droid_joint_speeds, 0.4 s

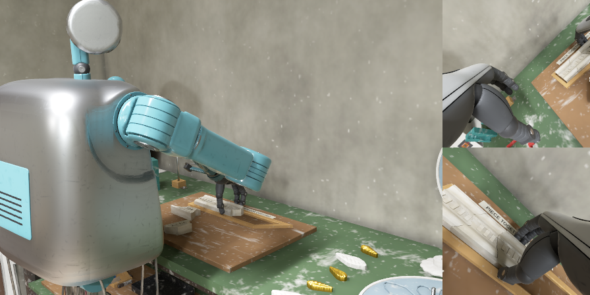R joints 64 11 -82 83 23 -79 80, 538 -12 38, 2 0 -100, 100 -9 2, 52, tips 15 13 124, 21 80 125, 4 80 125. L joints 57 62 -43 129 57 -85 46, 452 259 225, 0 0 -100, -99 15 0, 80, tips 15 1 124, 21 -93 126, 4 -95 125. Torso joints 358. Base. Camera -590 -993 574, 73 65 -22, 66 -75 -4

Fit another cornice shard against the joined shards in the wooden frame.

[0.18, 0.03, 0.08, 0.17, 0.22, -0.21, -0.07, 0.30, 0.000, -0.025, 0.000, 0.000, 0.023, 0.000, 0.000, 0.023, 0.000, -0.13, -0.07, -0.10, 0.08, 0.10, 0.32, -0.50, 0.26, 0.000, -0.017, 0.001, 0.000, 0.008, 0.000, 0.000, 0.007, 0.000, 0.001, 0.000, 0.000, 0.000]
